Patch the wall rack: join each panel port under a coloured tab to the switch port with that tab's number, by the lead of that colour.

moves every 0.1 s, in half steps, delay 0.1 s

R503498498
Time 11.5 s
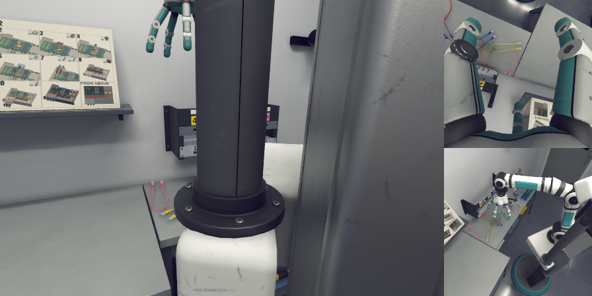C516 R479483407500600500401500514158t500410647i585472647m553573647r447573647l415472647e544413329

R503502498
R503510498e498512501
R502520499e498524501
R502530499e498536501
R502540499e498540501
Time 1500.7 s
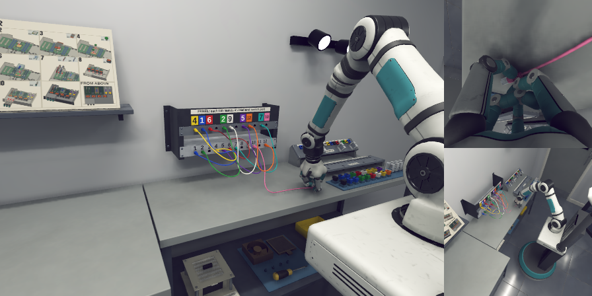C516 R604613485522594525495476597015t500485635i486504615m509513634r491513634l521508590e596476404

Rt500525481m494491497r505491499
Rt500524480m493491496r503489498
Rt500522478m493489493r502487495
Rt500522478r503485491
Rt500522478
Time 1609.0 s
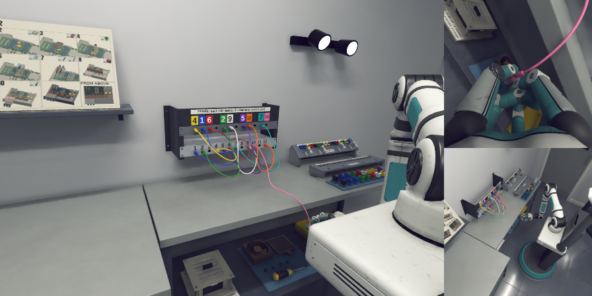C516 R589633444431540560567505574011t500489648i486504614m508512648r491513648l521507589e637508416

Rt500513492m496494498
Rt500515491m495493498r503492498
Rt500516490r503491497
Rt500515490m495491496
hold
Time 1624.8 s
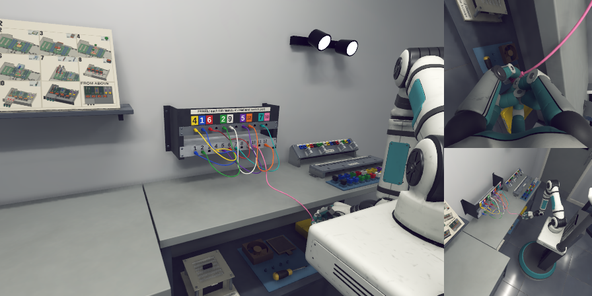C516 R592628443440558555562491578006t500493644i486504614m505510648r491513651l521507589e631490410

R506486498498496479500
R503486498498496479500
R502486496497496478500
R505480497495494472500
R505476497496492466500
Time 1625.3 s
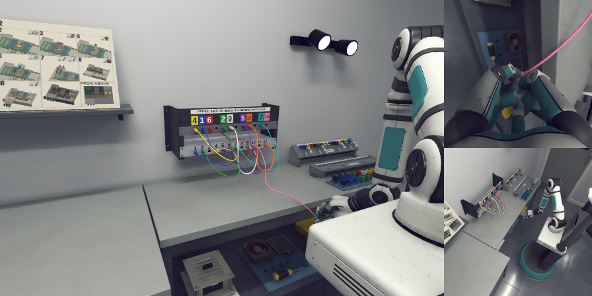C516 R595625443452570553558480579006t500493645i486504614m505510648r491513651l521507589e623479404

R504474499495492465500
R503476501494492463500
R504474502494492466500
R502474503493494468500
R502474503491494470500
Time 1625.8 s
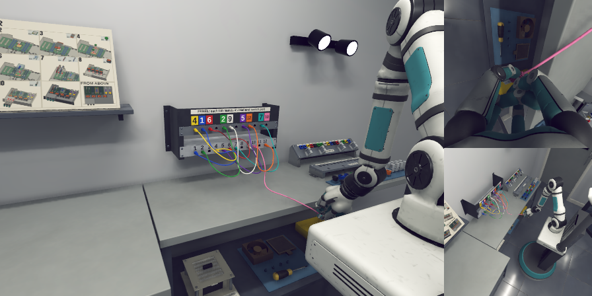C516 R596619443473584546543468584006t500493645i486504614m505510648r491513651l521507589e610467393

R502474506491494472500
R501474509490498475500
R501476509488498479500
R500476510488498482500
R502476511486498483500
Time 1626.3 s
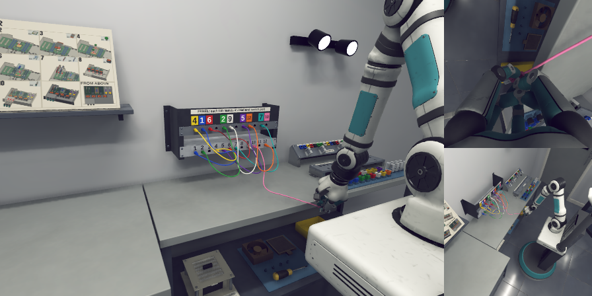C516 R597613445493592538531466589006t500493644i486504614m505510648r491513651l521507589e602460384

R502474513484500484500
R500476514483500485500
R497476517482504491500
R497476517481510493500
R497476517479512495500
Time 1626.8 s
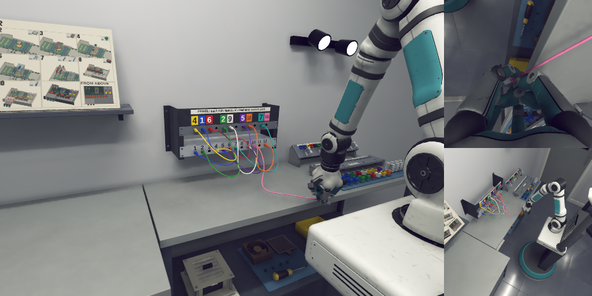C516 R597607448506597524527476593006t500493645i486504614m505510648r491513651l521507589e598458381

R498478518481512496500
R500482517481512501500
R502484513482512505500
R503484515484510508500
R502484513486510507500
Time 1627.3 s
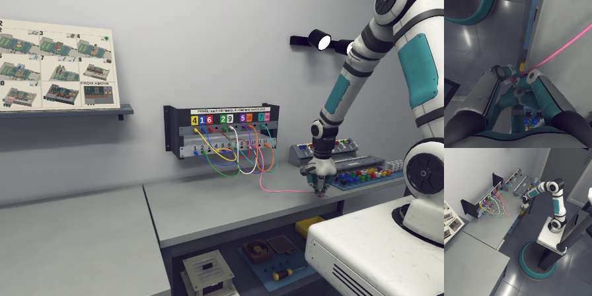C516 R596602452508600505538492592006t500493645i486504614m505510648r491513651l521507589e597460385

R500490507492506506500
R501496502497502502500
hold
hold
hold
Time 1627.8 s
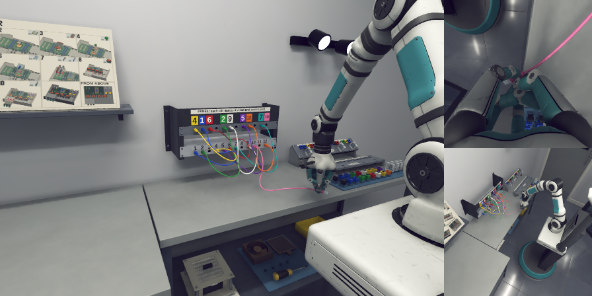C516 R596600454505600497542500591006t500493645i486504614m505510648r491514651l521507589e598462387

hold
hold
R503500498
hold
R503498498
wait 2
R508480519500474500500
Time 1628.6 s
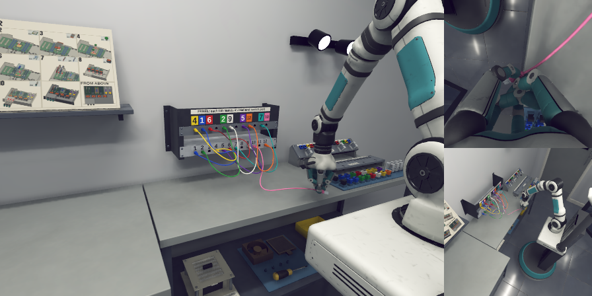C516 R597600454505600498542500591006t500493645i486504614m505510648r491513651l521507589e598462387

R516460538501448497500
R519450545501438494500
R518452544499438496500
R516452545499438496500
R516452545501438494500
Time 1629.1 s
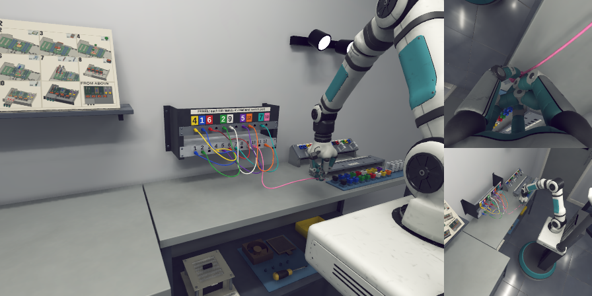C516 R600590464508600500496500600006t500493645i486504614m505510648r491513651l521507589e599461386

R505454540505438497500
R495458535507436500500
R489460534508436502500
R488460535508438502500
R488460535509438499500
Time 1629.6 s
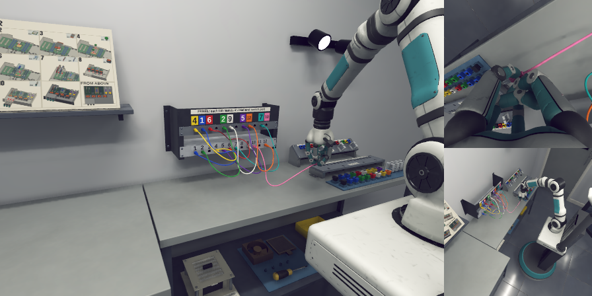C516 R600578475506599510441495581006t500493644i486504614m505510648r491513651l521507589e600460384

R486458533511438498500
R488460532512436497500
R486460533512438497500
R480464531510442500500
R470466527506446506500
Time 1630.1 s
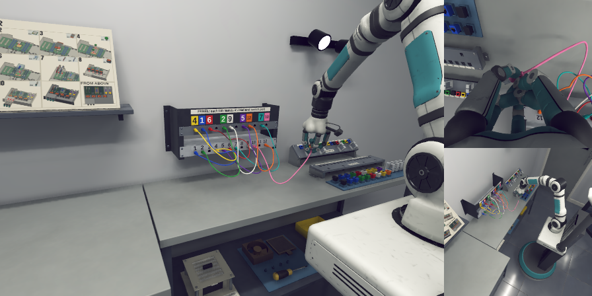C516 R595568485499598522407492536006t500493645i486504614m505510648r491513651l521507589e600459382

R465468526504450507500
R464470525503450508500
R464472525504450509500
R464472525506452508500
R462470526508452509500
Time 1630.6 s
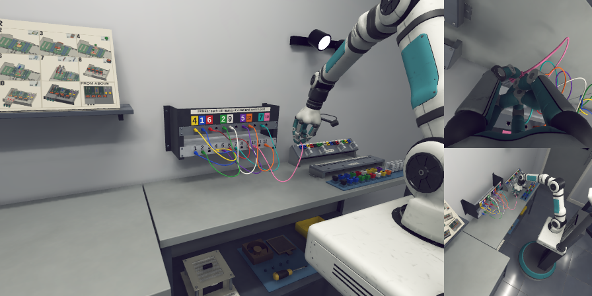C516 R585560492483596521402484489006t500493645i486504614m505510648r491513651l521507589e600460385

R461470524510452508500
R465472524508456509500
R467476522507462510500
R470482523503472508500
R473488521501480504500
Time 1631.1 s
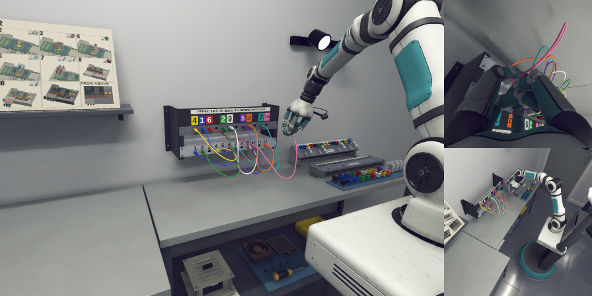C516 R576554498469593518414480454006t500493644i486504614m505510648r491514651l521507589e599464390

R475490520499484503500
R475490520499484503500
R473488521501484504500
R473488521501484504500
R475488520499484503500
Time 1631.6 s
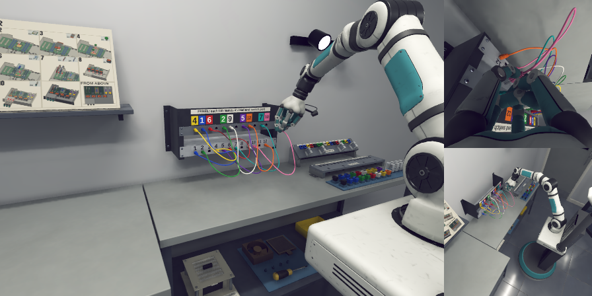C516 R568551504463592512423477440006t500493644i486504614m505510648r491513651l521507589e598469398

R476490518499486503500
R481492515499490503500
R486496512499494503500
R491498511
R492498510
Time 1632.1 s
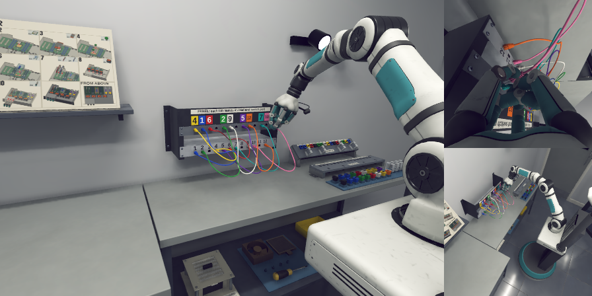C516 R562549509460591507431475432006t500493644i486504614m505510648r491513651l521507589e596476404

R494498509
R493498507
hold
R500500500
hold
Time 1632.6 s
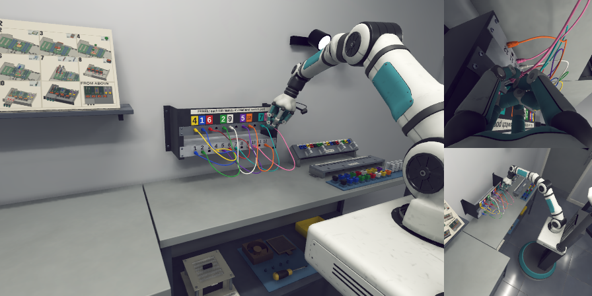C516 R560549512460591507431475432006t500493644i486504614m505510649r491514651l521507589e595478406

hold
hold
hold
hold
R501496497
hold
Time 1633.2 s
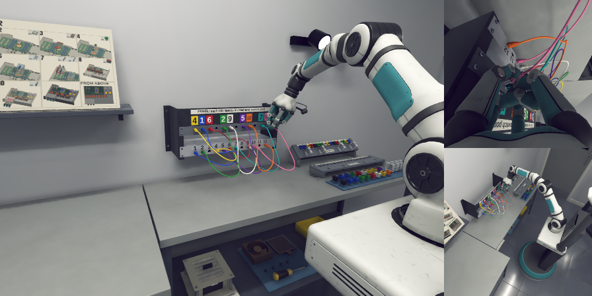C516 R560550512460591507431475432006t500493644i486504614m505510648r491513651l521507589e595478407

hold
hold
R498498501499500498500
R498498504499498498500
R497498507
R497496507498498501500
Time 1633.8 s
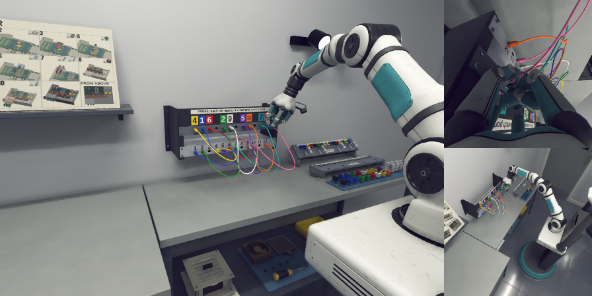C516 R559549512460592506431475432006t500493644i486504614m505510648r491513651l521507589e595480407

R498498504
R499500506
R498498504
R499498506l499499507
R499500506l498498510
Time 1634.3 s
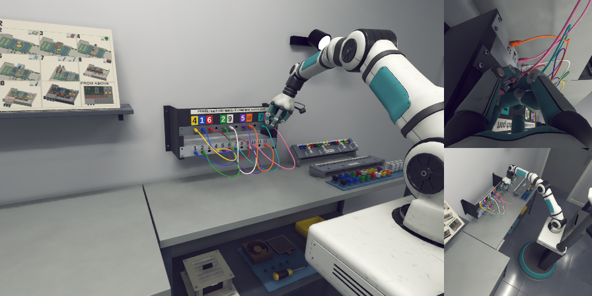C516 R559549514460591506432474431006t500493644i486504614m505510649r491514651l521507589e594482409

R502500506l497497512
R503502505l496497512
R503504505l496497512
R505504504494498499500l496497512
R506502506
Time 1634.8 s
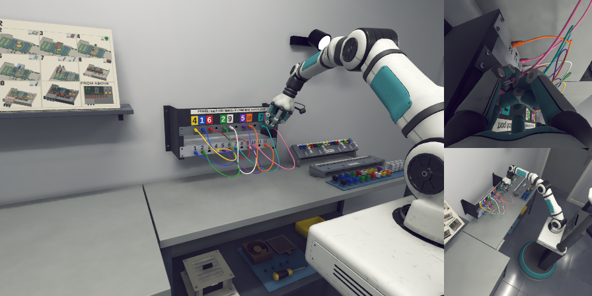C516 R559550514460591508432476431006t500493644i486503615m505510648r491514651l521507591e595481409

R506502506
R504502507
R504502507
R504502507493502500500
R502502506493504500500
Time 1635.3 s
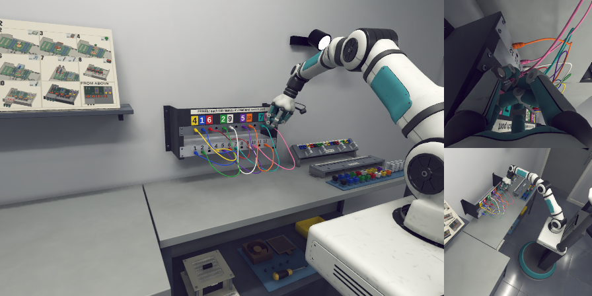C516 R560550515460591508432476431006t500493644i486503615m505510648r491514651l521507592e595482409

R501502504492506498500
R499500506492506498500
R499500506493506500500
R498500504493506500500
R498500504493508500500
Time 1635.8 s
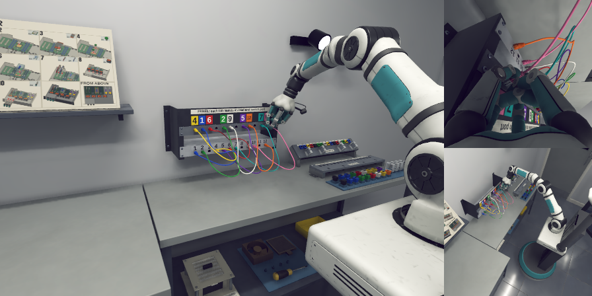C516 R560550515461591510429477434006t500494644i486503615m506510649r492514651l521507592e595481408

R497500502493508500500
R496500501493508500500
R494500502496508501500l498500501
R494500502496508501500l497500502
R493500500497508499500l497500503
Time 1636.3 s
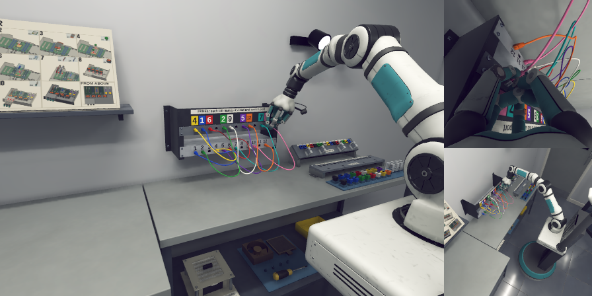C516 R559550515461591512423475441007t500493644i486503615m507509649r494515651l521507592e594480407

R493498500497508499500m490487491r503488494l497500507
R493498500r503488495l497499511
Rt500514491m489488491l497498512
hold
hold
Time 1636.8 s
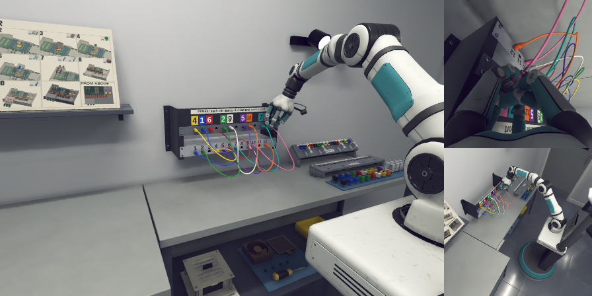C516 R559550515462592512420475445007t500492645i485504615m507508649r494514650l520507591e594479407

hold
R494496499506494506500
R494496499513488508500
R496494501514484507500l499499502
R496494501513486508500
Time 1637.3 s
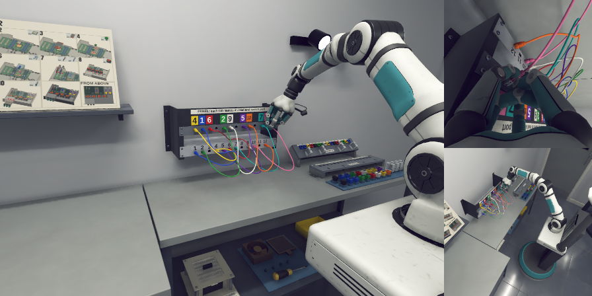C516 R559550515458590515425475439006t500493645i485504615m507509649r494514650l520507591e595478406

hold
R494494499504496502500r505488494
R497496492
R499498488
R500498490
